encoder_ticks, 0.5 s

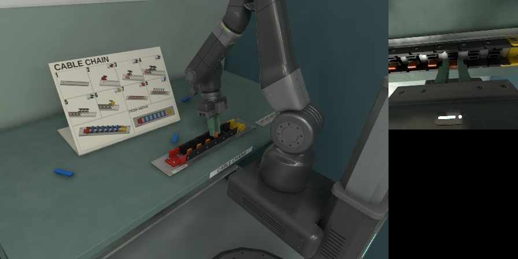R joints -13 34 114 3 48 5, 351 9 44, -27 -2 -96, 10 -100 0, 17. Torso joints 478. Base. Camera -262 686 593, 63 -59 -52, -65 -76 8
1900,2436,3344,2081,2591,2106,17,478,0,0,2048

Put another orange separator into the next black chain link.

1901,2449,3345,2082,2577,2104,0,478,0,0,2048
